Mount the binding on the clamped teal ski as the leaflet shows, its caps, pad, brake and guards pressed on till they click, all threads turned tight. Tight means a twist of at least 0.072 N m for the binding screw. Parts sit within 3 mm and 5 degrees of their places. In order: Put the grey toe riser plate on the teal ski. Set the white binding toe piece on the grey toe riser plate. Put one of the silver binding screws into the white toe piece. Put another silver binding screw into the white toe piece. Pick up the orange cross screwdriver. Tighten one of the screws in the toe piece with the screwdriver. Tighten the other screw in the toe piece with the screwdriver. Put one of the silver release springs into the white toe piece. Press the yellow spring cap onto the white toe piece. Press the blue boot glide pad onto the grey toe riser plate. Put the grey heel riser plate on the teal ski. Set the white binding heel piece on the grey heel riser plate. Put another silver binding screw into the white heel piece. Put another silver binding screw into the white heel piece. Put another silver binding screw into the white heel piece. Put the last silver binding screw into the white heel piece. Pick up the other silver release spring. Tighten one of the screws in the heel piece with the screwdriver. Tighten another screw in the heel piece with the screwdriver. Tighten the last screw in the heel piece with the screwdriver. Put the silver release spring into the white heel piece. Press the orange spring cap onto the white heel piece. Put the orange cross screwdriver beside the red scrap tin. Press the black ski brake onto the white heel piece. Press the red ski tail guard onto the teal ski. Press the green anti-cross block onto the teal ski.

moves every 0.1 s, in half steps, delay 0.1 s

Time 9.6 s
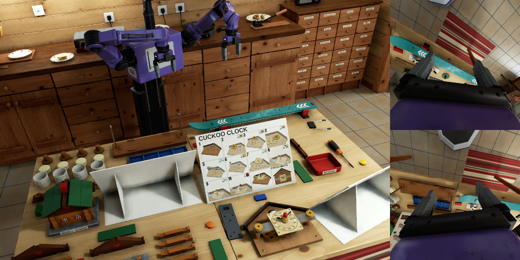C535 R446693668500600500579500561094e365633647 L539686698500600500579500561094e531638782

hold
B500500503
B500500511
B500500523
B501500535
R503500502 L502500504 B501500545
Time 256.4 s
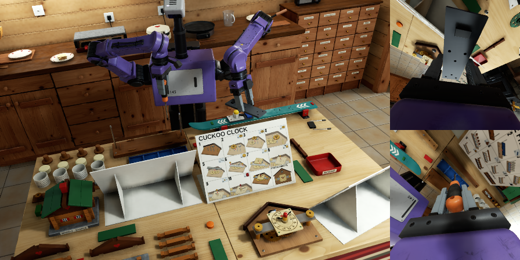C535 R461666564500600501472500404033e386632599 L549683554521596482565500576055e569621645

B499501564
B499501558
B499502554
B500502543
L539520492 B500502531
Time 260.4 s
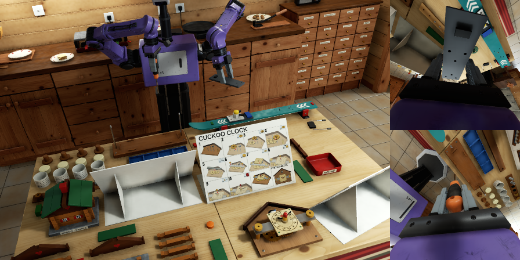C535 R439667625499600500475500403033e364632656 L527683617521596483563500578055e544621705

hold
hold
L530522513500492500500e535520504 B500500500
L560546523500482500500e571546509
L586568535500474500500e599572515
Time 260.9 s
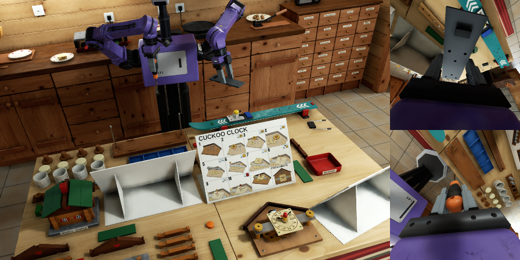C535 R438667625500600500475500403033e364632656 L529684618522596483561500579055e545621705

L599576542500468500500e608590519
L605580544500466500500e606604525
L606582545500466500500e601616529
L606586545501466498500e591628532
L606586545501466498500e581640536
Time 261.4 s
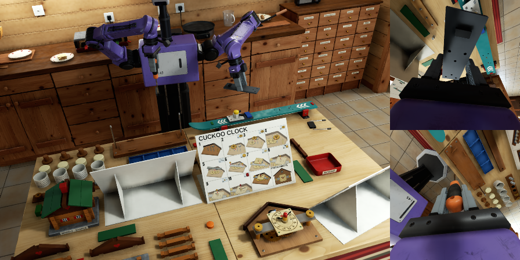C535 R439667625500600500475500403033e364632656 L549700626525596488542500591055e566640709

L606586545501464498500e568650539
L606584545500464500500e553654543
L608584546501464498500e536646545
L608584546501464498500
L609584548501464498500
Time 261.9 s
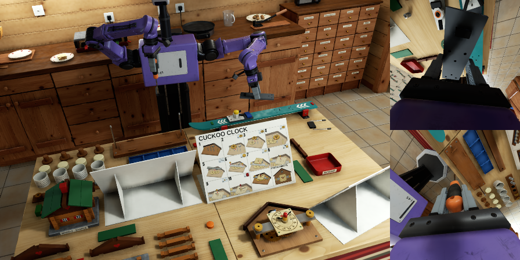C535 R439667625500600500475500403033e364632656 L573720636527596495516500599055e581675720

L608584546501466498500e501596546
L608584546501466498500e495580544
L607584548501466498500e491566541
L607584548501466498500
L603584546501466498500
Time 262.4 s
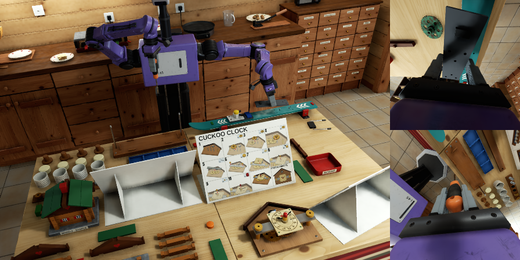C535 R439667625500600500475500403033e364632656 L596738646527596503491500600055e580692728

L591578539500470497500
L573568530500476497500
L546546519498484499500
L523522510
hold
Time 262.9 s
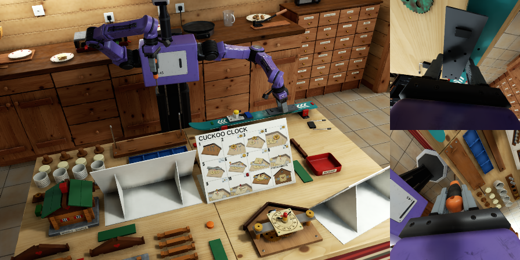C535 R439667625500600500475500403033e364632656 L609750652527596507475500597055e579696731

L502500501
hold
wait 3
L500498497
hold
hold
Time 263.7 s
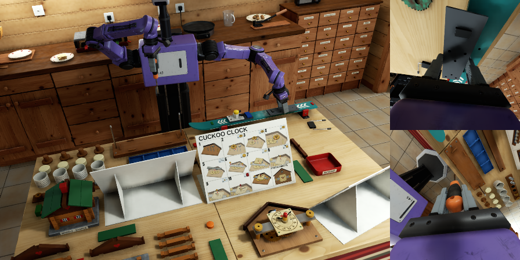C535 R439667625500600500475500403033e364632656 L609751652527596507475500597055e579697731

hold
hold
L496498519
L491498538
L487502553e476556545
L489506552e476550542
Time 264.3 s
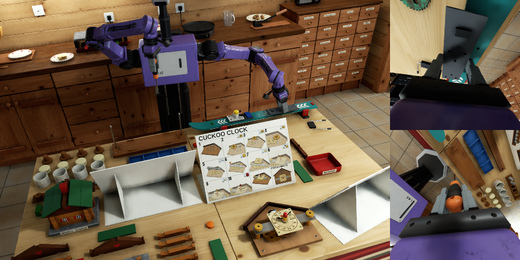C535 R439667625500600500475500403033e364632656 L609750654527596506475501597055e578699733

L492506537503500500500e483532525
hold
hold
hold
hold
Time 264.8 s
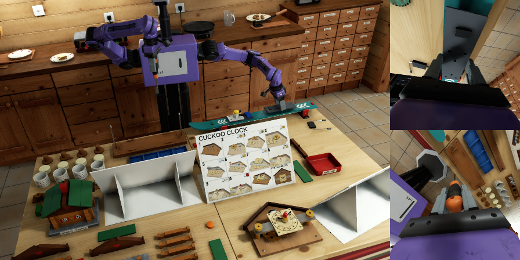C535 R439667625500600500475500403033e364632656 L607751661527596507475500597055e575706739

hold
hold
L499502502
L499506502
L499510502
L499512502
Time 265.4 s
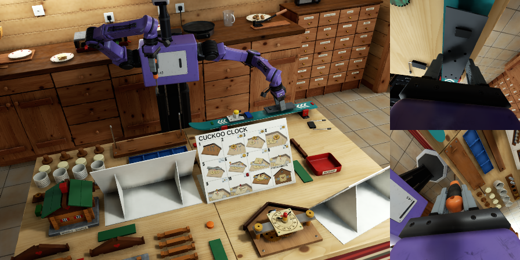C535 R439667625500600500475500403033e364632656 L607752661527596507475500597055e575706739

L499512502
L500512500
L500514500
L500512500
L500512500
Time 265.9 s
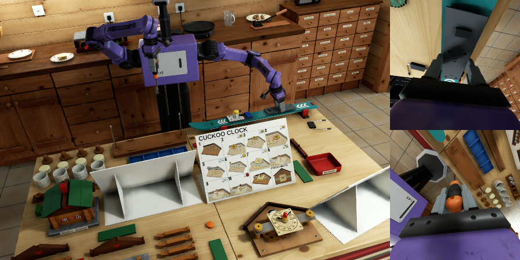C535 R439667625500600500475500403033e364632656 L607755661527596507475499597055e575706739

L500510500
hold
hold
L500504500500500500500
hold
hold
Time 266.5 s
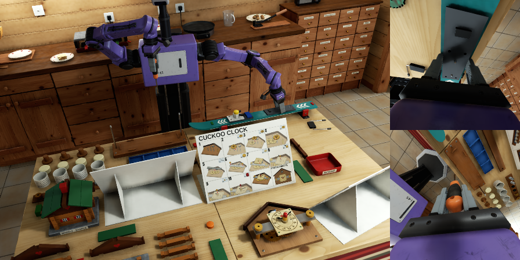C535 R439667625500600500475500403033e364632656 L607756661527596507475500597055e574707739

L500500500
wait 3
L500500500500500500510
L500500500500500500506
hold
hold
L500500500
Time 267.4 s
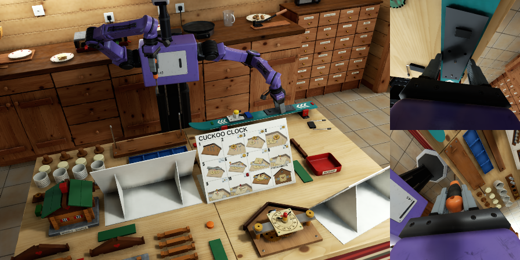C535 R439667625500600500475500403033e364632656 L607756661527596507475500597061e574707739

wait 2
L494470495
L484444488499502502500
L457436465498504506500
L431450443497506510500
L410470424498508513500e528434443
L401486415498508516500e527418431
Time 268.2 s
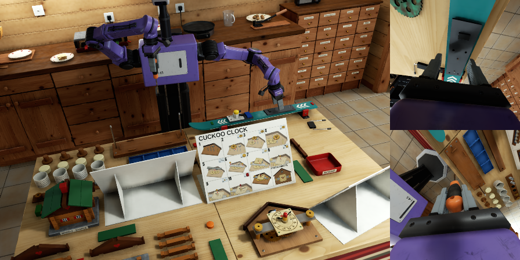C535 R439667626500600500475500403033e364632656 L602747656524597505477501597061e577701736

L398496413498508516500
L395500413498508516500
L395500413496510515500
L395500413496510515500
L395502413495510516500
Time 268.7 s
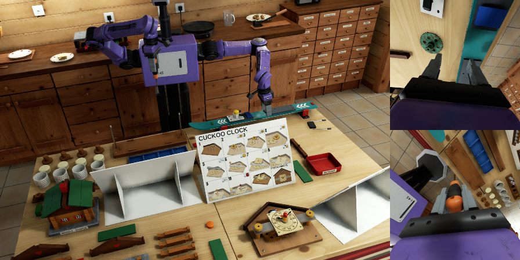C535 R439667625500600500475500403033e364632656 L581746638515599503483499598061e581680719

L396508412497508518500
L401524415497508518500
L410544424498508516500
L434562445498508513500e474502425
L460570467e486520452
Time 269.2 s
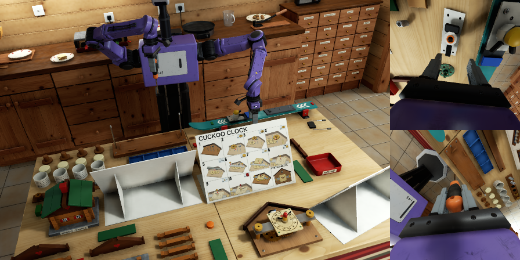C535 R439667625500600500475500403033e364632656 L561749621504600502489499599061e575664697

L482554487e495520476
L495530496498502503500
hold
hold
hold
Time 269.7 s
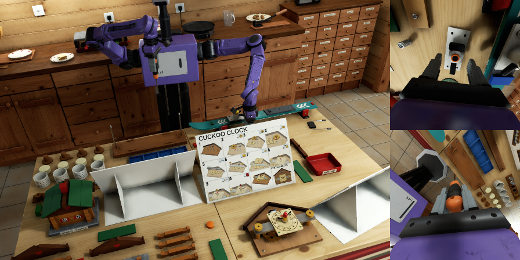C535 R439667625500600500475500403033e364632656 L556758617501600501492499600061e573666690

hold
L500520500499498502487
L500536500
L502544501
L500538500
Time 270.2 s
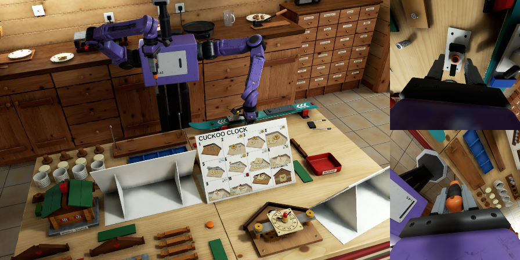C535 R439667625500600500475500403033e364632656 L556761617500600500491500600048e573667689

L500532500
L500524500
hold
L500506500
L500502500
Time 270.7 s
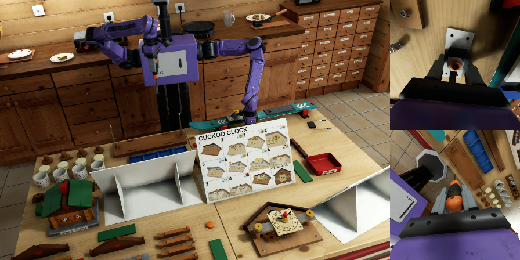C535 R439667625500600500475500403033e364632656 L556767617500600500491500600048e572669687

hold
hold
L500500500500500500460
L500500500500500500460
L500500500500500500463
hold
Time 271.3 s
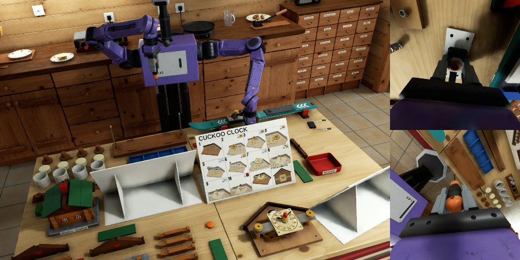C535 R439667625500600500475500403033e364632656 L556768617500600500491500600035e572669687

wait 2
L500462500
L503424502e512480534
L521396516498498499500
L542394537500494500500
L571418559501492498500
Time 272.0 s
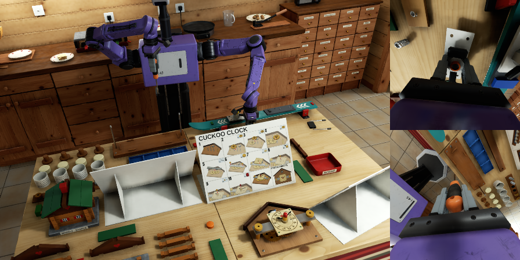C535 R439667625500600501475500403033e364632656 L557758617500600500491500600034e574667691

L593448576501492498500
L606476585501492498500e535570619
L611492589502492501500
L612500590502492501500
L612502590503492500500
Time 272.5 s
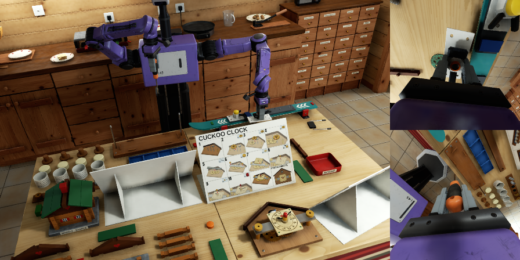C535 R439667625500600500475500403033e364632656 L575747632500600499485501599034e581675714

L611502592501490498500
L613502593501490498500
L614502594501490498500
L614506591504492498500
L600512580504492498500
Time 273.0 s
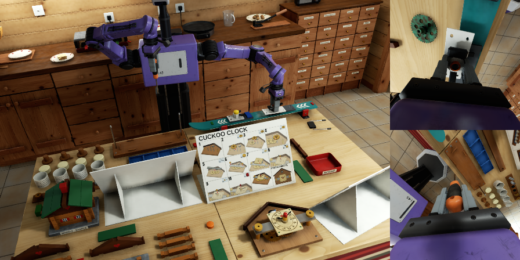C535 R439667625500600500475500403033e364632656 L598747650500600499479501598034e579697732

L581518566501494498500
L550516543501496498500
hold
L508502509
hold
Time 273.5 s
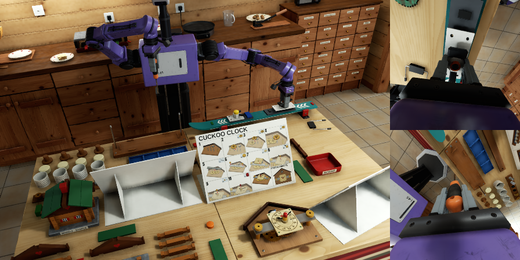C535 R439667625500600500475500403033e364632656 L613750662500600500475500597034e576703738

hold
hold
L502502501
L502504501500498500500
L502508501e498506499
L502510501e498510496
